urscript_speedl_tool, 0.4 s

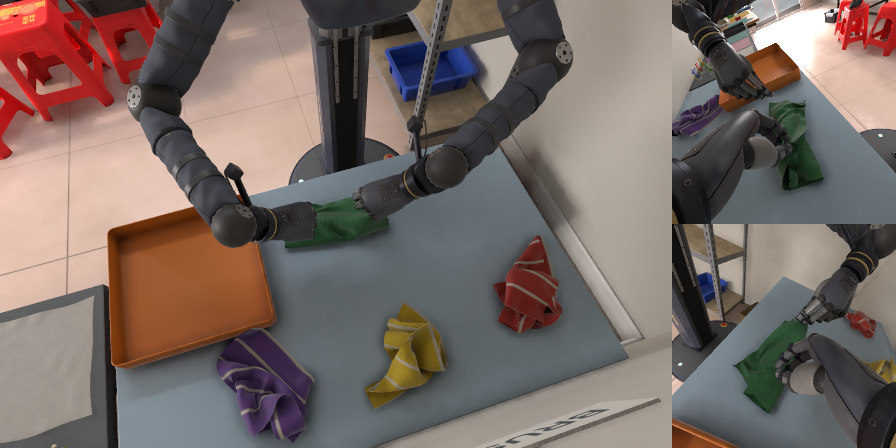R -110 755 389, -9 95 29, 96 0 29, 0, tips 18 50 122, 24 64 125, 6 46 123, -10 41 61, -21 40 55. L 57 755 441, -8 95 30, 96 -1 28, 0, tips 19 -52 122, 23 -67 125, 6 -55 125, -10 -43 56, -22 -42 50. Base. Camera 847, -3 89 45, 100 3 0

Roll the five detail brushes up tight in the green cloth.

speedl(in_tool([0.045, 0.021, 0.036, -0.02, -0.25, 0.02]), a=5) # right
rq_move(136) # right
set_thumb([0.000, -0.059, -0.003]) # right
set_index([0.000, 0.024, 0.000]) # right
set_middle([0.000, 0.054, -0.003]) # right
set_ring([0.000, -0.001, 0.009]) # right
set_little([0.000, -0.003, 0.008]) # right
speedl(in_tool([0.000, 0.000, 0.000, 0.00, 0.00, 0.00]), a=5) # left
rq_move(255) # left
set_thumb([0.000, 0.000, 0.000]) # left
set_index([0.000, 0.000, 0.000]) # left
set_middle([0.000, 0.000, 0.000]) # left
set_ring([0.000, 0.000, 0.000]) # left
set_little([0.000, 0.000, 0.000]) # left
set_base([0.000, 0.000, 0.000])
